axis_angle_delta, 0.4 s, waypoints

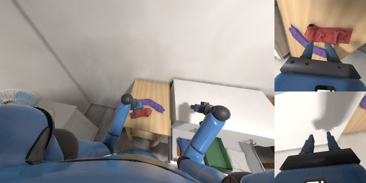R 507 -342 457, 59 -1 -81, 1 100 0, 44. L 454 65 378, 25 -33 -91, -13 92 -37, 44. Base. Head 11 52. Camera 104 15 1054, 61 12 -78, 20 -98 0

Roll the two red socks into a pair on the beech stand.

right position: 0.0 0.0 0.0
left position: 0.9 -3.9 0.0; rotation: 1.00 0.08 0.04 17.5; gripper: 4.8
base: 0.0 0.0 0.0
